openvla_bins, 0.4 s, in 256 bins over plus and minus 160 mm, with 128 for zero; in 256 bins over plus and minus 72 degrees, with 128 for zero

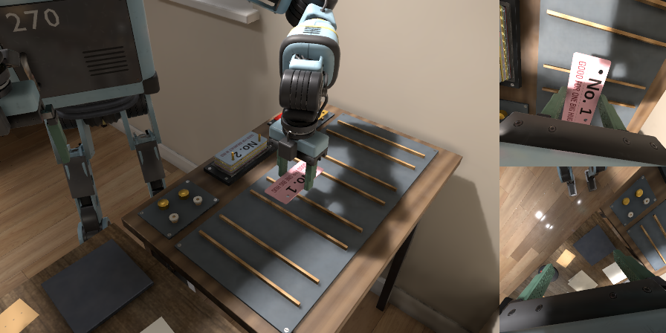R -352 -7 596, 2 77 64, 95 -22 24, 110. L 98 23 822, 3 77 64, 75 41 -52, 57. Base. Camera 627, -2 -77 -64

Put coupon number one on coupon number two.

128 128 128 128 128 128 255 84 85 172 128 128 128 119 128 128 128
